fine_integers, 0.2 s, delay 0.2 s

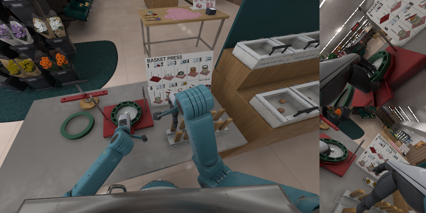R 403 -75 222, 0 0 -100, 100 0 0, 96, tips 15 -12 123, 24 105 124, 6 106 125. L 451 153 56, 33 9 -94, -91 -22 -34, 25, tips 15 -26 124, 24 -66 126, 6 -66 126. Base. Head -3 53. Camera 132 -4 625, 60 -3 -80, -5 -100 0
40260,-7465,22155,-22209,-22220,4,9600,1507,-1200,12308,2400,10542,12433,614,10629,12534,45098,15287,5623,-22318,17624,-2964,2458,1466,-2630,12424,2411,-6552,12624,638,-6625,12628,0,0,0,-514,9230

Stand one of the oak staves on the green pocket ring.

40260,-7464,22158,-22208,-22219,4,9600,1500,-1198,12309,2323,10560,12426,553,10630,12534,45055,15386,7057,-22304,17618,-2966,3550,1458,-2261,12413,2411,-7238,12487,638,-7225,12528,1,1,0,-510,9230
